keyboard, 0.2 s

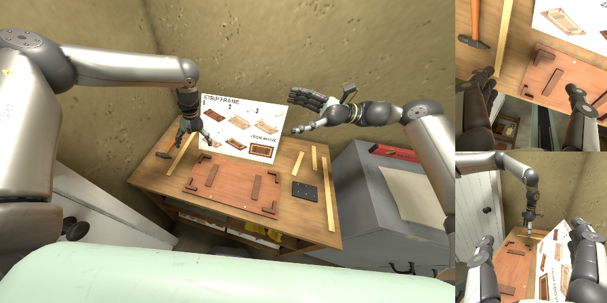R 215 304 402, -99 7 16, 14 -17 97, 126, tips 0 -75 145, 23 74 147, 0 74 147, -23 74 147. L -151 511 454, -7 100 -4, 100 7 -1, 120, tips 0 70 145, 23 -68 147, 0 -68 147, -23 -68 147. Base. Head 5 52. Camera 680, 0 79 62, 100 0 0

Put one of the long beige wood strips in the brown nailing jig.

L> a36 f19 w15 k2 e3 j2 x17 thumb 0 -6 0 index 0 6 0 middle 0 6 0 ring 0 6 0
